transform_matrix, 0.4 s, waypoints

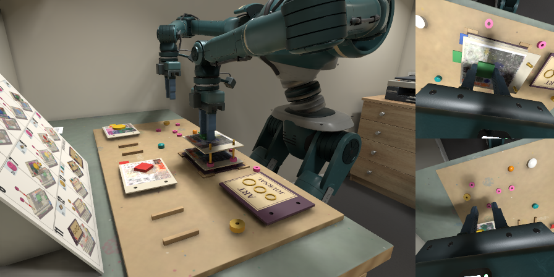R 366 -258 943, 0 -1 -100, 0 100 -1, 30. L 369 51 883, 0 0 -100, 1 100 0, 33. Base. Camera 664 649 1097, -42 -85 -32, -90 45 -1
right matrix: -1.000 0.004 0.004 0.366 0.004 1.000 -0.008 -0.258 -0.004 -0.008 -1.000 0.943; gripper: 0.030
left matrix: -1.000 0.006 0.002 0.369 0.006 1.000 0.005 0.051 -0.002 0.005 -1.000 0.883; gripper: 0.033
base: 0.000 0.000 0.000

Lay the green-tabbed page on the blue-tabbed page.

right matrix: -1.000 -0.004 0.006 0.366 -0.004 1.000 -0.002 -0.258 -0.006 -0.002 -1.000 0.943
left matrix: -1.000 0.015 0.003 0.369 0.015 1.000 0.004 0.051 -0.003 0.004 -1.000 0.880; gripper: 0.021
base: -0.001 0.000 0.000
